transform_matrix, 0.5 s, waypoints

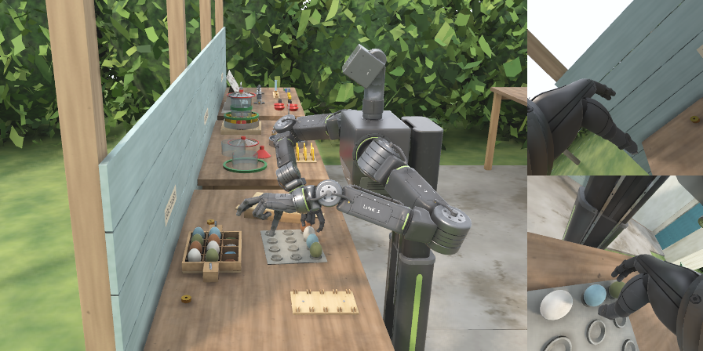R 219 -94 92, 0 0 -100, -75 66 0, 54, tips 13 6 104, 20 73 105, 5 73 105, -8 34 55, -18 32 50. L 420 400 321, 57 -5 -82, -82 7 -57, 81, tips 13 11 103, 20 -89 104, 5 -90 105, -8 -34 56, -18 -32 50. Base. Camera 437 1704 882, -3 -95 -32, -100 3 0
right matrix: -0.660 -0.751 -0.001 0.219 -0.751 0.660 0.002 -0.094 -0.001 0.002 -1.000 0.092; gripper: 0.054; thumb: 0.013 0.006 0.104; index: 0.020 0.073 0.105; middle: 0.005 0.073 0.105; ring: -0.008 0.034 0.055; little: -0.018 0.032 0.050
left matrix: -0.092 -0.815 0.572 0.420 -0.996 0.075 -0.053 0.400 0.001 -0.575 -0.818 0.321; gripper: 0.081; thumb: 0.013 0.011 0.103; index: 0.020 -0.089 0.104; middle: 0.005 -0.090 0.105; ring: -0.008 -0.034 0.056; little: -0.018 -0.032 0.050
base: 0.000 0.000 0.000

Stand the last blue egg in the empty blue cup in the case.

right matrix: -0.653 -0.757 0.001 0.214 -0.757 0.653 -0.002 -0.096 0.001 -0.002 -1.000 0.067; thumb: 0.012 0.006 0.104; middle: 0.005 0.072 0.105; ring: -0.008 0.034 0.056
left matrix: -0.092 -0.815 0.572 0.420 -0.996 0.075 -0.053 0.400 0.000 -0.575 -0.818 0.321; thumb: 0.013 0.010 0.103; middle: 0.006 -0.090 0.105; little: -0.017 -0.032 0.051
